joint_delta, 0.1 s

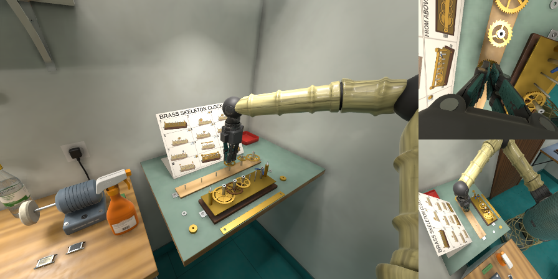R joints 135 47 46 106 -63 -76 117, 715 -282 935, 0 0 -100, -96 -28 0, 6. Torso joints 471. Base. Camera 139 -25 1349, 86 -24 -46, -27 -96 0

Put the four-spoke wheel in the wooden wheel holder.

R498500497503498505501494 B500500500
